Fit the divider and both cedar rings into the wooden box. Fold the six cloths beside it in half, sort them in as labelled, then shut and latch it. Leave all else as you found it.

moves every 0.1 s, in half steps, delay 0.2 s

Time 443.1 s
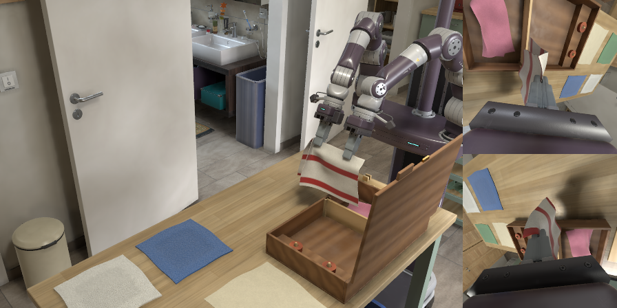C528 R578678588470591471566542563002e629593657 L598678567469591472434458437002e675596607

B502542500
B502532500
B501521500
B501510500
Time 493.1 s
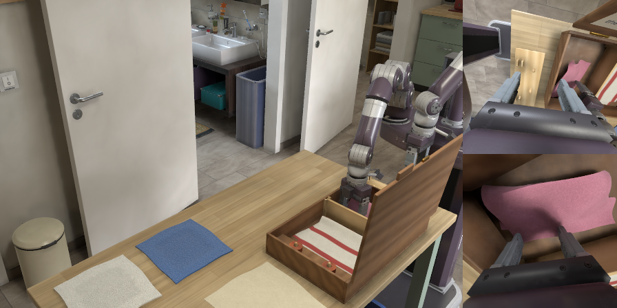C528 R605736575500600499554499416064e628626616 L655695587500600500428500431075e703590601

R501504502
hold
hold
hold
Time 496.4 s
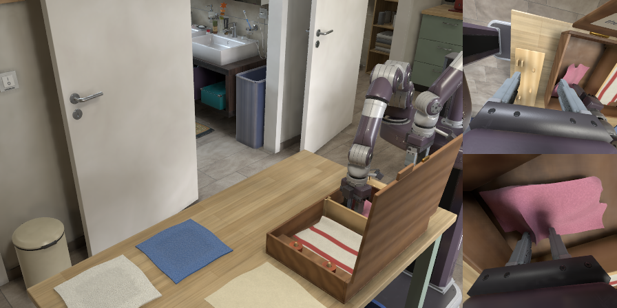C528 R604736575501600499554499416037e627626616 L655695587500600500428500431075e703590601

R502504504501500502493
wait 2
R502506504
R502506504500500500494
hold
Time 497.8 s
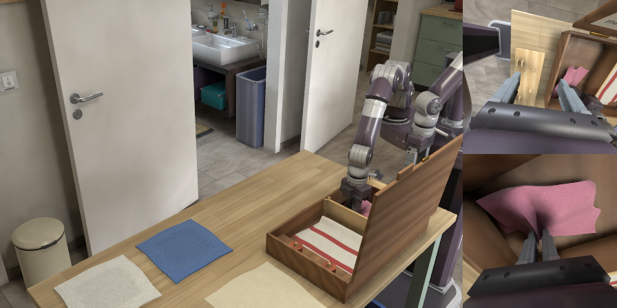C528 R604736575500600499554499416015e628626616 L655695587500600500428500431075e703590601

hold
hold
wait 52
R504496503
R504486503
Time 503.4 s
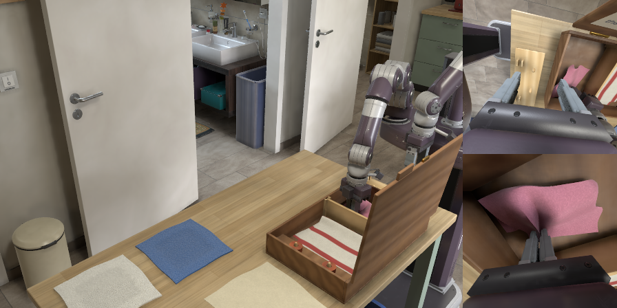C528 R604736576501600499554499416008e627626616 L655695587500600500428500431075e703590601

R504480503501500502495
R503474505
R503472505
R505470506
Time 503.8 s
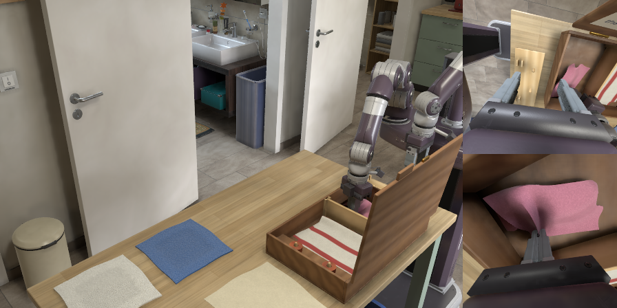C528 R605733576500600500554500416003e629623617 L655695587500600500428500431075e703590601

R506464508
R505456511
R506452512
R507448514
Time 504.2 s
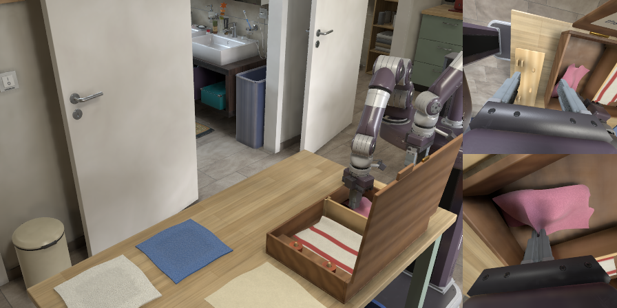C528 R606725577500600500554500416003e630618620 L655695587500600500428500431075e703590601

R507448514
R507448514
R506448512
R505446511
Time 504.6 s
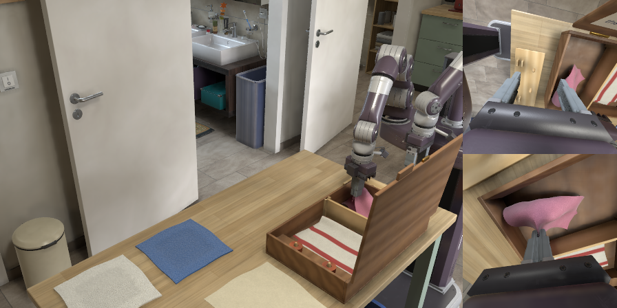C528 R607715580500600499554500416003e633610625 L655695587500600500428500431075e703590601

R505446509
R504446507
R504446507
R505446509
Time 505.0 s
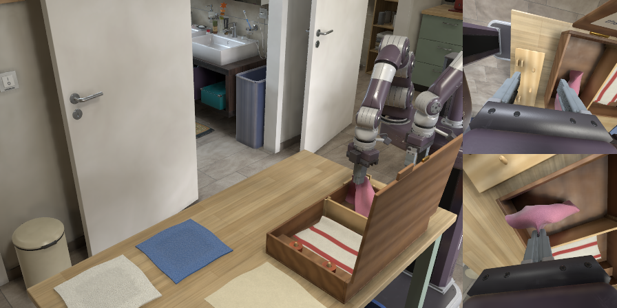C528 R607703582500600500554500416003e636604630 L655695587500600500428500431075e703590601

R505446509
R504450507
R503468505
hold
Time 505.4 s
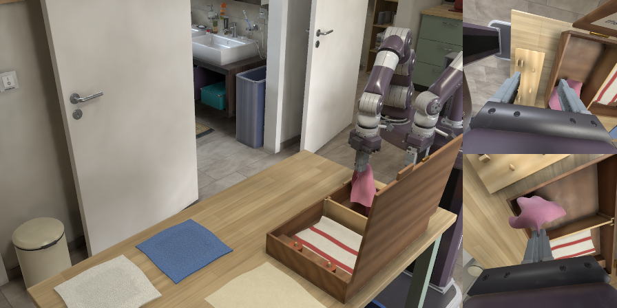C528 R608692583500600500554500416003e638599635 L655695587500600500428500431075e703590601

R501498502
hold
hold
hold
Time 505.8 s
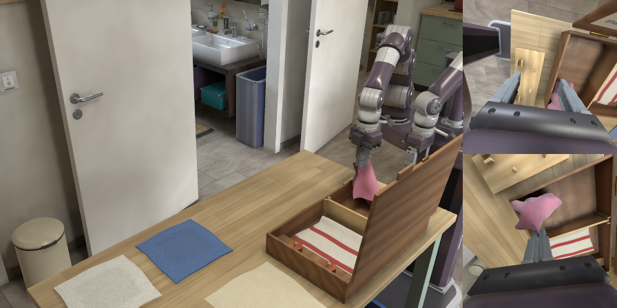C528 R608691583500600500554500416003e639598635 L654695587500600500428500431075e703590601

hold
hold
hold
hold
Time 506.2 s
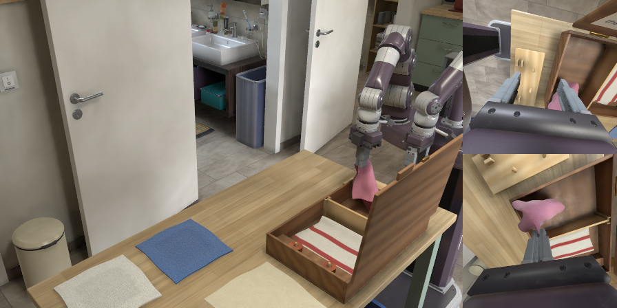C528 R608691583500600500554500416003e639598635 L655695587500600500428500431075e703590601

hold
hold
hold
hold
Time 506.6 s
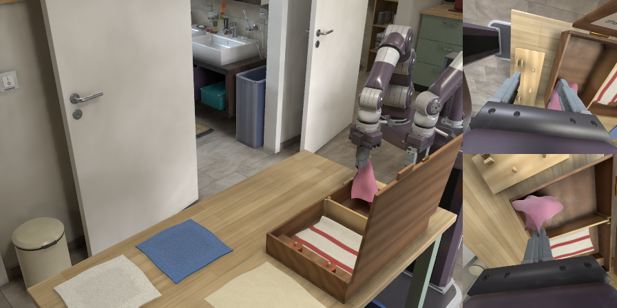C528 R608691583500600500554500416003e639598635 L655695587500600500428500431075e703590601

hold
hold
hold
hold
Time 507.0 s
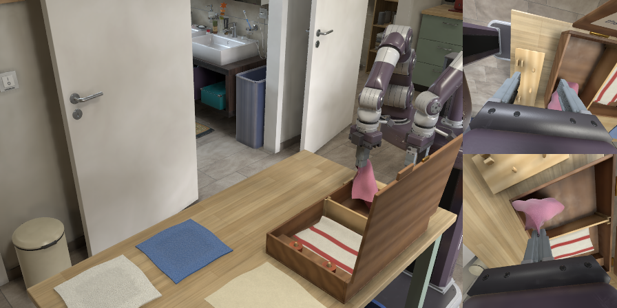C528 R608691583500600500554500416003e639598635 L655695587500600500428500431075e703590601

hold
hold
hold
hold
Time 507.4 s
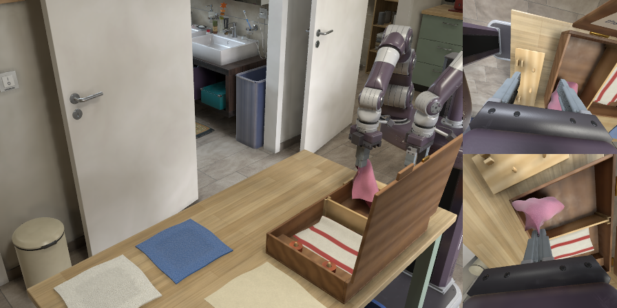C528 R608691583500600500554500416003e639598635 L655695587500600500428500431075e703590601

hold
hold
hold
hold
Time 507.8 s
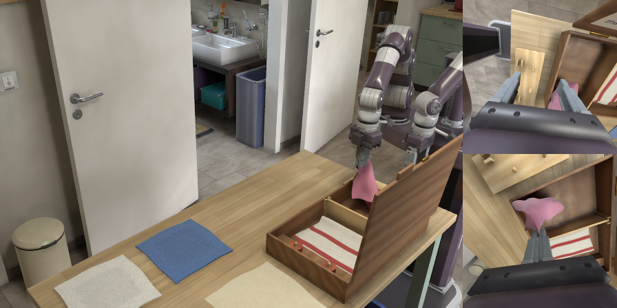C528 R608691583500600500554500416003e639598635 L655695587500600500428500431075e703590601

hold
hold
hold
hold
hold
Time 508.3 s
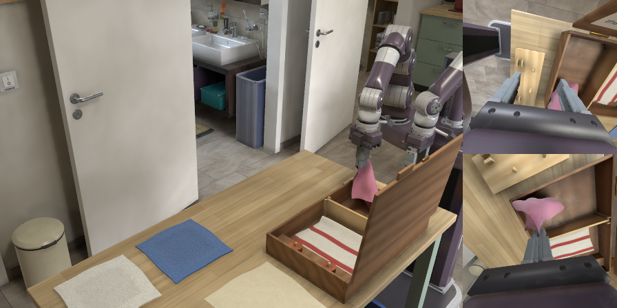C528 R608691583500600500554500416003e639598635 L655695587500600500428500431075e703590601

R498476501492500511500
R494456501485500519500
R493444504482500522500
R492446506482500522500
R488448508482500522500
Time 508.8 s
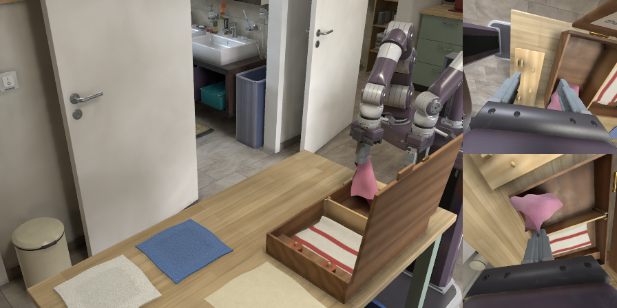C528 R607686583491599493554499416003e643593642 L655695587500600500428500431075e703590601

R487448513484500522500
R483450524488500522500
R481454532495502521500
R481460541497502521500
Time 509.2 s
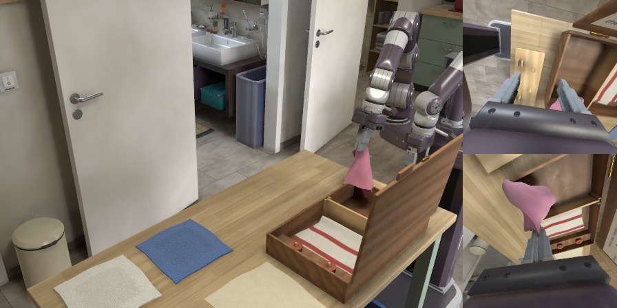C528 R604675585476595481555497417003e649588652 L655695587500600500428500431075e703590601

R479466547498502519500
R479476551499502512500
R481486555
R483494556501500502500
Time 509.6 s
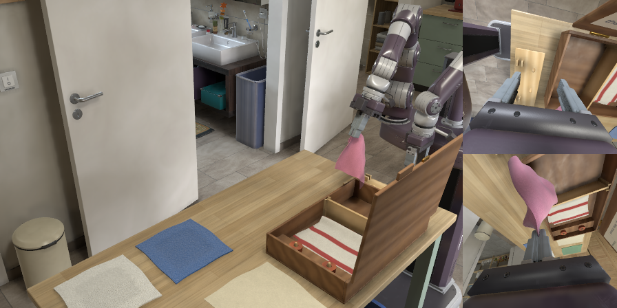C528 R599667594463590478554502416003e654585662 L655695587500600500428500431075e703590601

R484498557
R484500557
R484502557e511488521 Le500502500
R484504557e510486520 Le500504500
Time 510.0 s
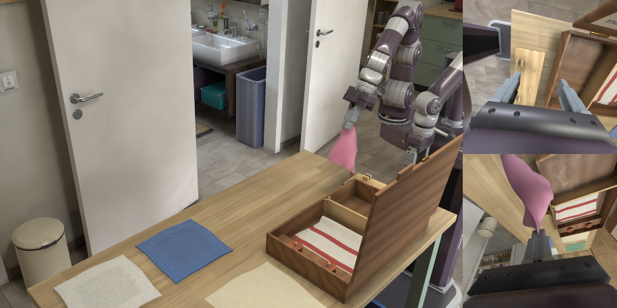C528 R595666606462590478554503416003e657584669 L655695587500600500428500431075e703590601

R485506559
R485512559503502501500
R486514561505502497500
R489516562505502497500
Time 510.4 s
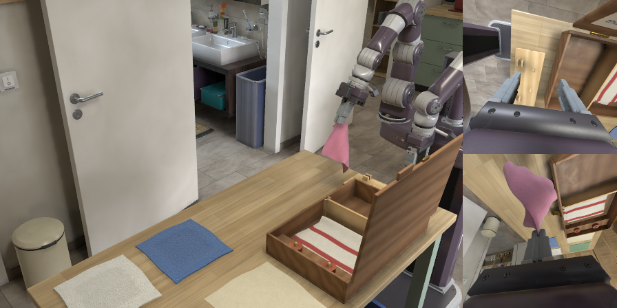C528 R592667618462590478554503416003e659582672 L655695587500600500428500431075e703590601

R489518562505502497500
R489520562505500497500
R488520560507500496500
R490520556
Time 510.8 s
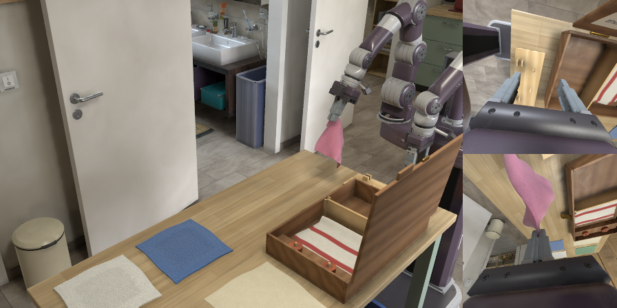C528 R589671631464591481554504416003e660582674 L655695587500600500428500431075e703590601

R492518551505502497500
R493516544
R494512537
R495510530
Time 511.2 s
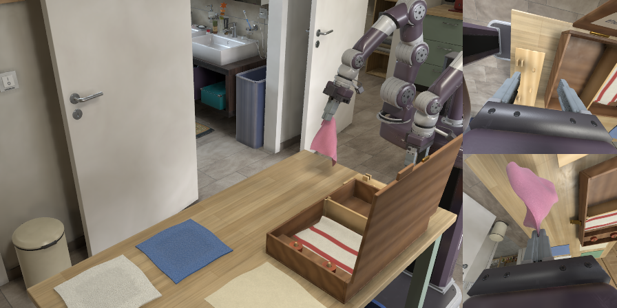C528 R587675642466593484554505416003e659582674 L655695587500600500428500431075e703590601

R497508524
R498506514
hold
hold
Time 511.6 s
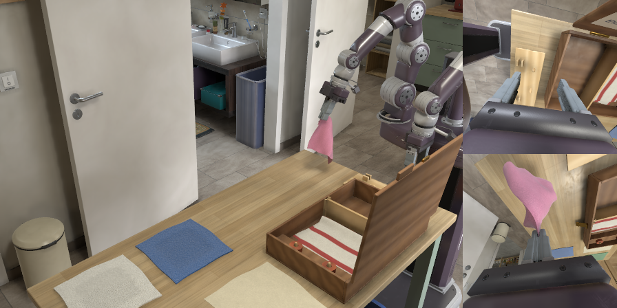C528 R585678648466593484554505416003e658583674 L655695587500600500428500431075e703590601

hold
hold
hold
R502498499
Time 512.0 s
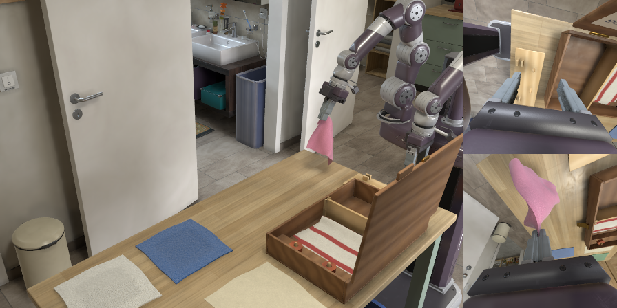C528 R585678648466593484553506416003e658583674 L655695587500600500428500431075e703590601

hold
hold
hold
hold
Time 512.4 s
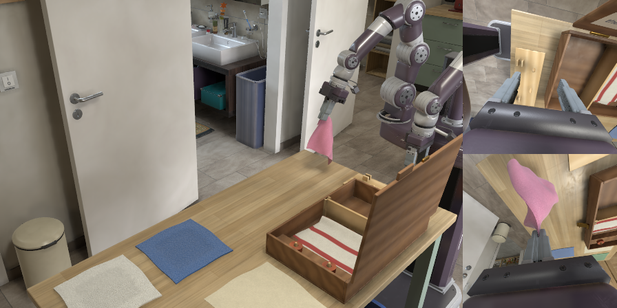C528 R585678648466593484553506416003e658583674 L655695587500600500428500431075e703590601

hold
hold
hold
hold
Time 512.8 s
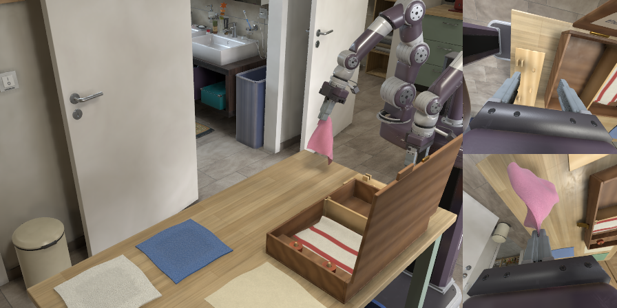C528 R585678648466593484553506416003e658583674 L655695587500600500428500431075e703590601

hold
hold
hold
hold
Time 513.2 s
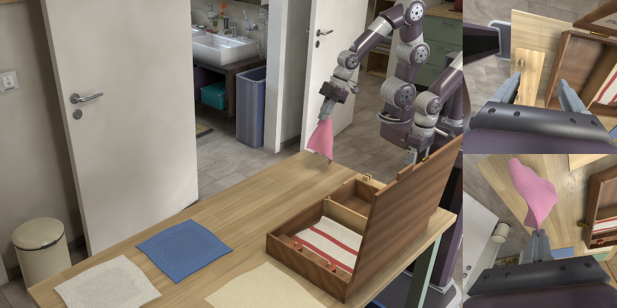C528 R585678648466593484553506416003e658583674 L655695587500600500428500431075e703590601

hold
hold
hold
hold
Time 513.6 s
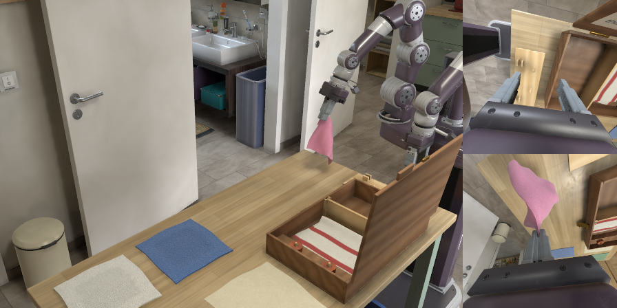C528 R585678648466593484553506416003e658583674 L655695587500600500428500431075e703590601

R502498504500502500500
R500502518500510500500
R498504535499520498500
R496506545499524498500e494492501 Le500502500
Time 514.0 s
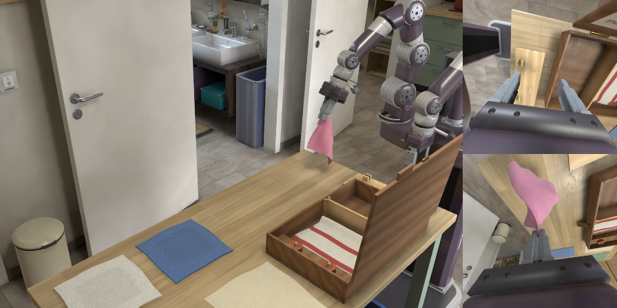C528 R585678649465593485551505414003e659583674 L655695587500600500428500431075e703590601

R495506547499526498500e491490500
R495506547499526498500
R497506547499526498500
R497506547499526498500
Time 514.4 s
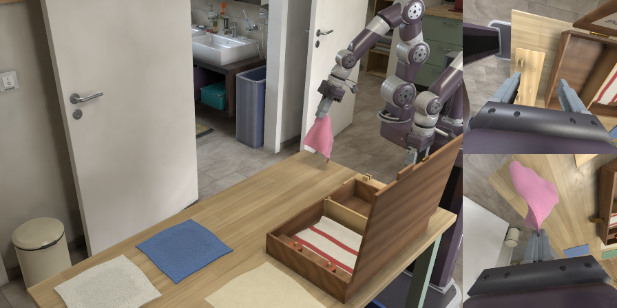C528 R584680659465593490535503406003e657582674 L655695587500600500428500431075e703590601

R496506545499526498500
R494506546499526498500
R494506546498526496500
R495508543498526496500
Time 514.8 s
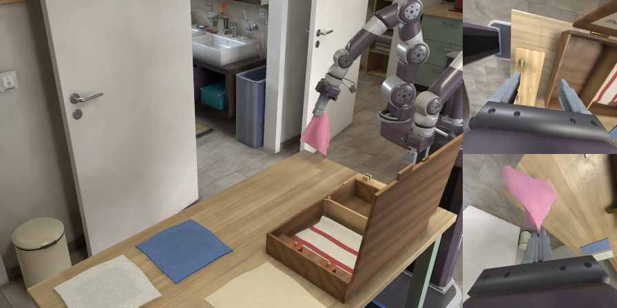C528 R583681668465593495517501401003e656582675 L655695587500600500428500431075e703590601

R494508541497526495500
R491508540496526496500
R491508540496526496500
R490508539496528496500
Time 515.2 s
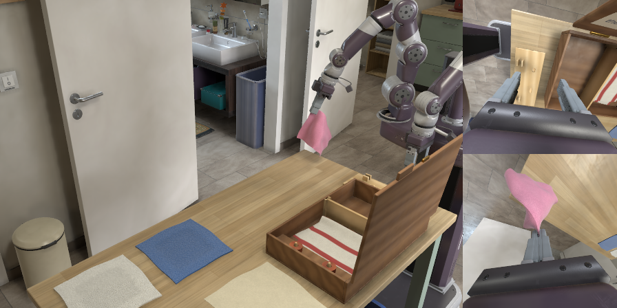C528 R581683677468595499498498400003e652582676 L655695587500600500428500431075e703590601

R492508538496528496500
R493508535496526497500
R492510529498524496500
R493510522498516496500
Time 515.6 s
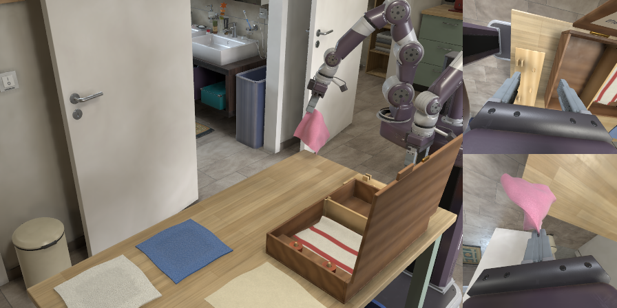C528 R579686685471596501478495402003e647583677 L654695587500600500428500431075e703590601

R493510513500506496500
R494510501500502496500
R495510491500500496500
R497512481498500496500
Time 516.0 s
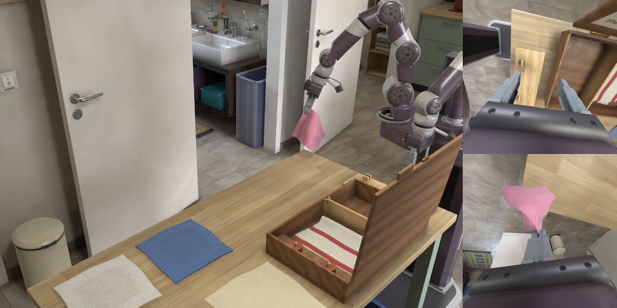C528 R577688688475597503471495404003e642584678 L654695587500600500428500431075e703590601

R498514474497500495500
R496516466
R496518462496498497500
R498518461496498496500
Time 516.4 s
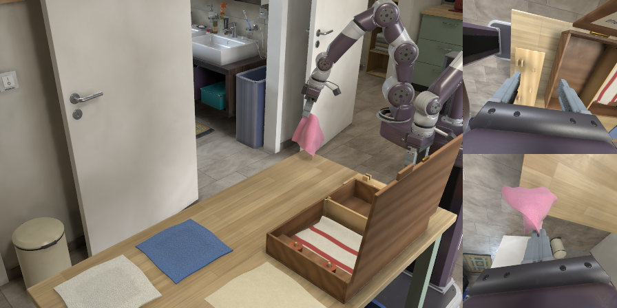C528 R575692683478598502471495404003e638586677 L654695587500600500428500431075e703590601

R499516462496500496500
R501510475
hold
hold
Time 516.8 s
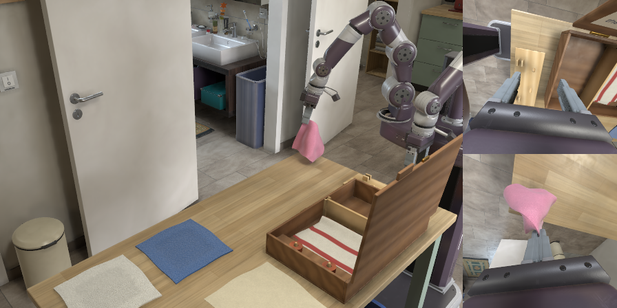C528 R575695676480598500471494404003e634587676 L654695587500600500428500431075e703590601

hold
hold
hold
R501506484499500498500
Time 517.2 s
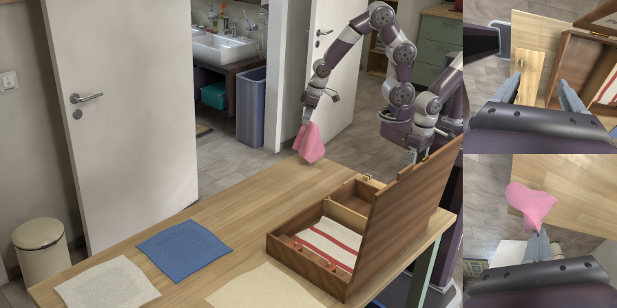C528 R575695676480598499471494404003e634587676 L654695587500600500428500431075e703590601

R499516467498500496500
R497522459497500495500
R496522457497500495500
R497522459
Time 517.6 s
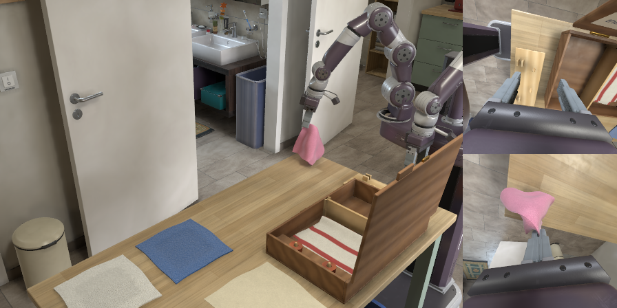C528 R574698670483599499471494404003e630589674 L654695587500600500428500431075e703590601

R497522459498500496500
R499522458500500496500
R499524458500500496500
R499524458498500496500
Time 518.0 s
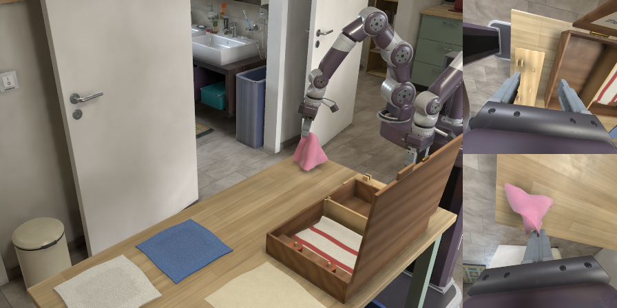C528 R573704662487599499471495404003e625592669 L654695587500600500428500431075e703590601

R500524460497500495500
R500524460
R497522459498500496500
R499522458500500496500
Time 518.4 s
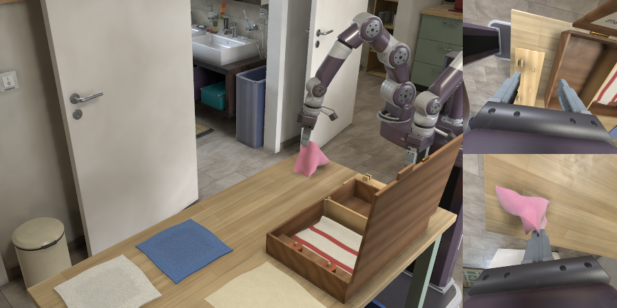C528 R572709653490599498471495404003e619596664 L654695587500600500428500431075e703590601

R499522458500500496500
R500524460500500496500
R498524461500500496500
R498524461500500496500
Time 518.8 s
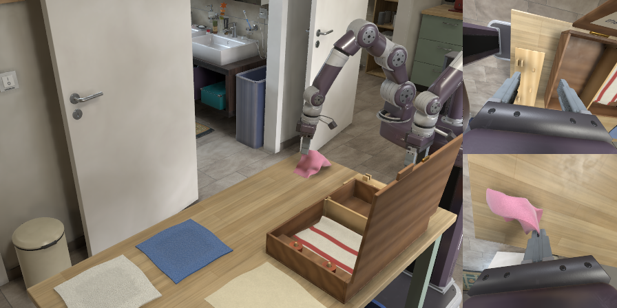C528 R572715644494600499471497404003e615601659 L654695587500600500428500431075e703590601

R498522461
R500522460501500497500
R500522460500500496500
R499524458500500496500
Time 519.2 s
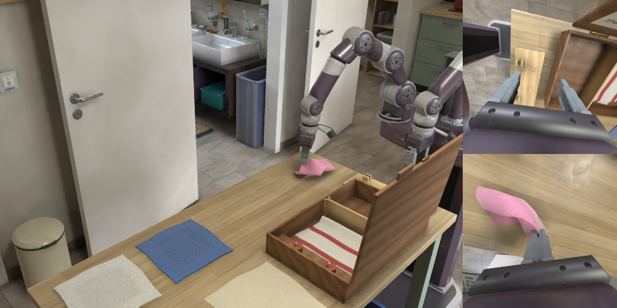C528 R571720636497600500471499404003e611606653 L654695587500600500428500431075e703590601

R499524458500500496500
R496522457
R496522457
R498522456
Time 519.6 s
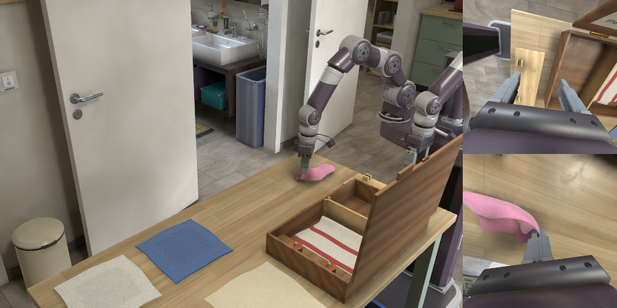C528 R570726627500600500471501404003e608612647 L654695587500600500428500431075e703590601

R498522456
R497520454
R497520459
R500512473
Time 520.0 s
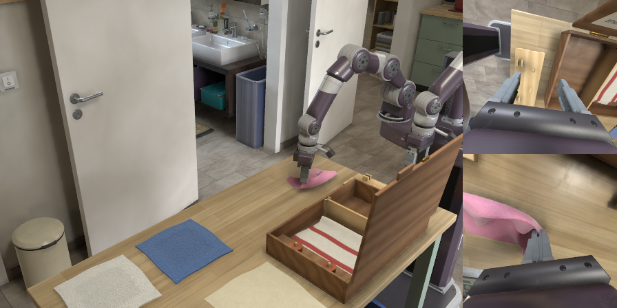C528 R569731617500600500471500404003e606619640 L654695587500600500428500431075e703590601

hold
hold
hold
hold
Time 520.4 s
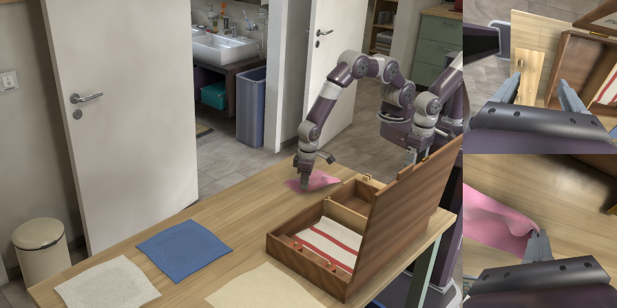C528 R569733614500600500471500404003e606621638 L654695587500600500428500431075e703590601

hold
R502498499500500500511
hold
hold
hold
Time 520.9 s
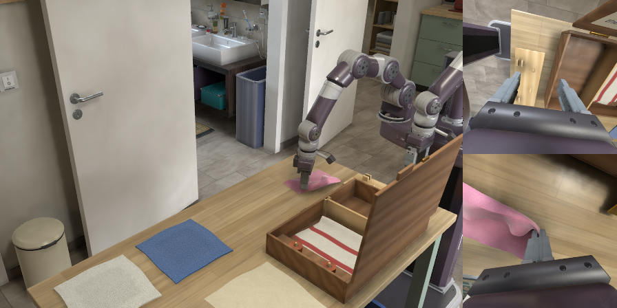C528 R568733614500600500471500404014e606621638 L654695587500600500428500431075e703590601

R502498499500500500515
hold
hold
hold
